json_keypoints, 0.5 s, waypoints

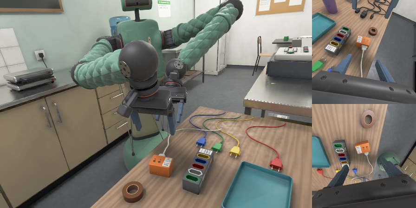R 1026 -227 174, -20 17 -97, -64 -77 0, 94. L 901 -138 125, 55 -44 -71, -63 -78 0, 70. Camera 1470 -355 445, -88 27 -39, 33 94 -8
{"right": {"points": [1050.0, -246.6, 290.1, 1062.1, -182.9, 174.3, 989.8, -270.6, 174.3]}, "left": {"points": [834.8, -85.1, 210.0, 872.6, -173.1, 124.8, 929.1, -102.9, 125.0]}}

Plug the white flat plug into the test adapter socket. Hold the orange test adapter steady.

{"done": true}
